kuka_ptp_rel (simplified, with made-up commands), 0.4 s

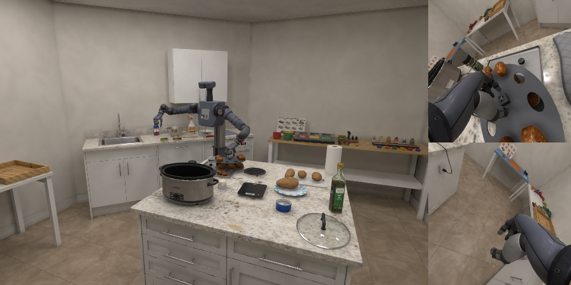R joints 64 69 -54 117 69 -72 30, 521 -290 288, 0 -1 -100, 97 26 0, 22, tips 15 21 124, 15 73 126, 7 43 74, -10 40 66, -21 39 59. L joints -5 60 24 67 92 -79 -69, 409 616 113, 2 -2 -100, -82 57 -3, 26, tips 15 -19 125, 15 -75 125, 6 -43 74, -10 -40 63, -22 -40 57. Torso joints 866. Base. Camera 1972 1981 715, -69 -69 -22, -71 71 0

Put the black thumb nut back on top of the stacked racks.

R: PTP_REL {A1 0.06, A2 -0.17, A3 -0.03, A4 -0.09, A5 -0.07, A6 -0.11, A7 0.02}
R: GRIP(21.9)
L: PTP_REL {A1 -1.19, A2 3.65, A3 4.32, A4 3.70, A5 1.35, A6 -4.10, A7 5.13}
L: GRIP(37.9)
L: SET_thumb({thumb_x -0.1, thumb_y 8.2, thumb_z -0.5})
L: SET_index({index_x 0.0, index_y -9.0, index_z 0.0})
L: SET_ring({ring_x 0.0, ring_y -0.2, ring_z 0.9})
L: SET_little({little_x 0.4, little_y 0.4, little_z 1.4})
